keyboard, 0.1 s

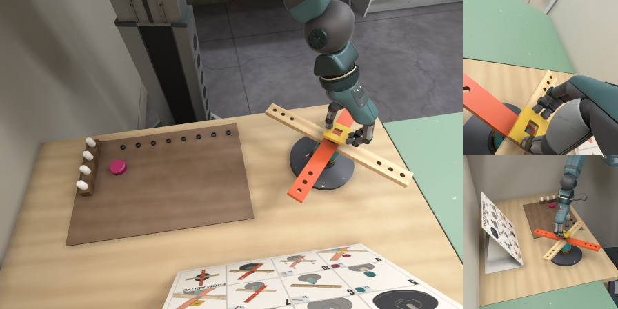R 223 457 331, -8 99 7, 77 11 -63, 36, tips 15 22 124, 24 72 125, 7 74 124. Base. Camera 605, -4 86 52, 100 5 0

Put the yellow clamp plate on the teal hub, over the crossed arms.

> a1 f2 s1 e1 x15
